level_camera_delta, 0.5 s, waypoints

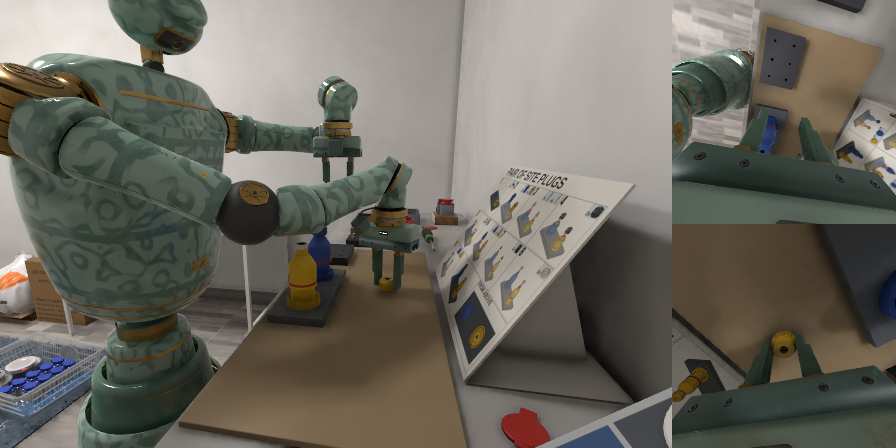R 105 265 643, 1 100 0, -83 1 55, 32. L 5 92 810, 1 100 0, 98 -1 -18, 43. Camera 303, 0 22 98, 100 1 0

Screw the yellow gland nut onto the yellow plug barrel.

R376369446500437501468 L500500500
